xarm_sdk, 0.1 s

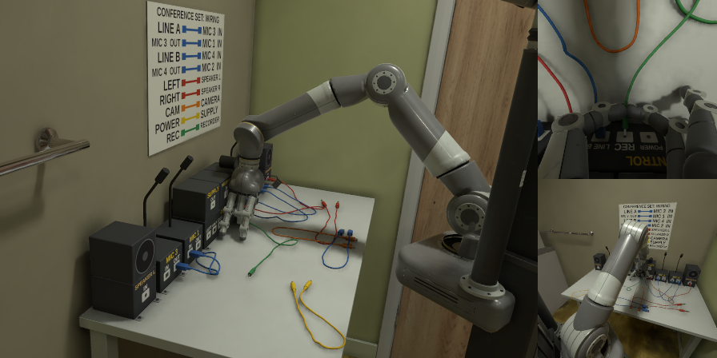R 608 308 25, 1 1 -100, -56 83 0, 0, tips 0 -13 159, 30 94 177, 0 8 161, -30 104 173. Camera -430 1059 574, 74 -60 -30, -61 -79 7
arm.set_servo_cartesian([608.1, 308.1, 25.3, -180.0, 0.9, -145.7])
arm.set_gripper_position(0)
arm.move_thumb(0.0, -13.3, 158.5)
arm.move_index(30.3, 94.0, 176.5)
arm.move_middle(0.0, 7.6, 161.1)
arm.move_ring(-30.3, 104.2, 172.8)

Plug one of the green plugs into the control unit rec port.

arm.set_servo_cartesian([611.8, 310.8, 25.2, -180.0, 1.0, -145.6])
arm.set_gripper_position(2)
arm.move_thumb(0.0, -6.1, 154.4)
arm.move_index(30.3, 93.5, 176.3)
arm.move_middle(0.0, -5.4, 153.1)
arm.move_ring(-30.3, 107.4, 170.6)
